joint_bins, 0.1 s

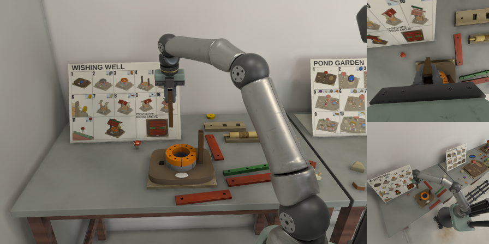R joints 37 35 14 61 -13 78 38, 588 -319 1143, 7 -12 -99, -88 -48 -1, 17. Torso joints 518. Camera 71 585 1611, 40 -78 -48, -89 -45 -1

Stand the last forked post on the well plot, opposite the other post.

122 123 128 139 128 122 136 17 128
